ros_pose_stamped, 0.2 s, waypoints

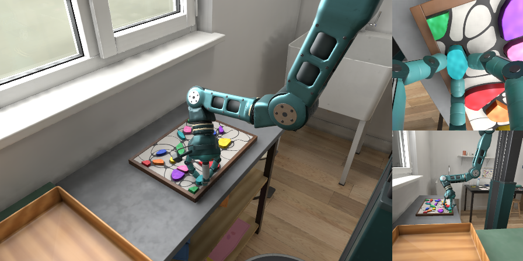R 355 52 815, -1 1 -100, 68 -73 -1, 26, tips 0 -22 152, 19 11 152, -18 10 152. Base. Camera -17 576 1447, 49 -65 -58, -80 -60 -1
pose: {position: {x: 0.3552, y: 0.0523, z: 0.8154}, orientation: {x: -0.931, y: -0.366, z: 0.002, w: 0.004}}
gripper: {position: 0.0264}
thumb: {thumb_x: 0.0000, thumb_y: -0.0222, thumb_z: 0.1519}
index: {index_x: 0.0186, index_y: 0.0107, index_z: 0.1525}
middle: {middle_x: -0.0180, middle_y: 0.0104, middle_z: 0.1520}
base: {forward: 0.0000, left: 0.0000, turn_left: 0.000}

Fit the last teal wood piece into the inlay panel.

pose: {position: {x: 0.3571, y: 0.0522, z: 0.8125}, orientation: {x: -0.931, y: -0.364, z: 0.000, w: 0.001}}
gripper: {position: 0.0267}
thumb: {thumb_x: 0.0000, thumb_y: -0.0232, thumb_z: 0.1519}
index: {index_x: 0.0196, index_y: 0.0107, index_z: 0.1525}
middle: {middle_x: -0.0190, middle_y: 0.0104, middle_z: 0.1520}
